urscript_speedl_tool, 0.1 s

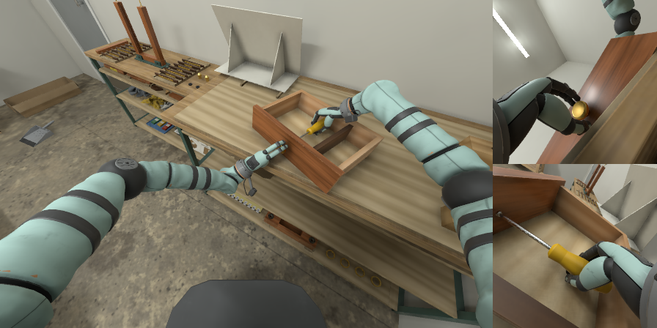R 252 425 467, -18 97 -13, -56 1 83, 0, tips 12 34 103, 17 44 104, 4 41 103. L 107 403 363, 82 1 58, -20 94 27, 39, tips 13 -14 105, 20 -65 105, 6 -65 105. Base. Head 0 42. Camera 464, 0 80 60, 100 0 0

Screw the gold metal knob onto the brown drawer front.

speedl(in_tool([0.000, 0.000, 0.000, 0.00, 0.00, 0.00]), a=5) # right
rq_move(255) # right
set_thumb([0.000, 0.000, 0.000]) # right
set_index([0.000, 0.000, 0.000]) # right
set_middle([0.000, 0.000, 0.000]) # right
speedl(in_tool([-0.001, -0.003, 0.001, 0.06, -0.01, -1.96]), a=5) # left
rq_move(131) # left
set_thumb([0.000, 0.000, 0.000]) # left
set_index([0.000, 0.000, 0.000]) # left
set_middle([0.000, 0.000, 0.000]) # left
set_base([0.000, 0.000, 0.00])
set_head([0.00, 0.00])
